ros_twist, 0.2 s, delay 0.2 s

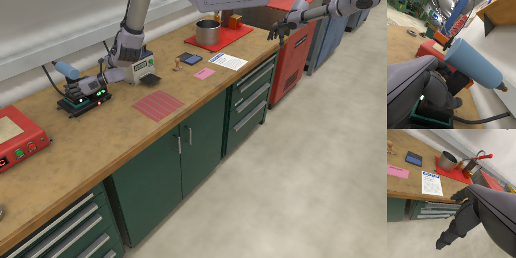R 310 -444 227, 0 0 -100, 100 0 0, 96, tips 15 -12 123, 26 105 124, 5 106 125, -16 106 122, -40 102 103. L 383 599 132, 60 75 -27, 77 -63 -2, 56, tips 15 -11 124, 24 -81 126, 5 -83 125, -14 -84 122, -35 -80 109. Base. Camera -918 406 864, 72 -23 -65, -31 -95 0

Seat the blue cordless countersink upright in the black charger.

right_twist: {linear: {x: 0.000, y: 0.000, z: 0.000}, angular: {x: 0.00, y: 0.00, z: 0.00}}
right_gripper: {position: 0.096}
right_thumb: {thumb_x: 0.000, thumb_y: 0.000, thumb_z: 0.000}
right_index: {index_x: 0.000, index_y: 0.000, index_z: 0.000}
right_middle: {middle_x: 0.000, middle_y: 0.000, middle_z: 0.000}
right_ring: {ring_x: 0.000, ring_y: 0.000, ring_z: 0.000}
right_little: {little_x: 0.000, little_y: 0.000, little_z: 0.000}
left_twist: {linear: {x: -0.008, y: -0.008, z: -0.001}, angular: {x: 0.00, y: 0.00, z: 0.00}}
left_gripper: {position: 0.056}
left_thumb: {thumb_x: 0.000, thumb_y: 0.000, thumb_z: 0.000}
left_index: {index_x: 0.000, index_y: 0.000, index_z: 0.000}
left_middle: {middle_x: 0.000, middle_y: 0.000, middle_z: 0.000}
left_ring: {ring_x: 0.000, ring_y: 0.006, ring_z: 0.000}
left_little: {little_x: 0.000, little_y: 0.000, little_z: 0.000}
cmd_vel: {linear: {x: 0.000, y: 0.000}, angular: {z: 0.00}}
